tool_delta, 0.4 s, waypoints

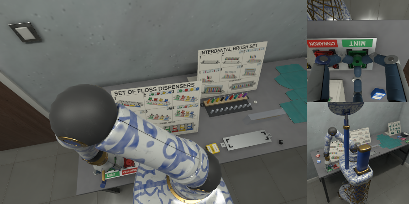R -207 769 144, 0 100 0, -94 0 33, 22, tips 0 -21 132, 16 9 133, -16 9 133. Base. Head -10 57. Camera 800, 0 83 55, 100 0 0

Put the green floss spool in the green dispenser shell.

R500500511500500500485t500503498i494497496m505497496
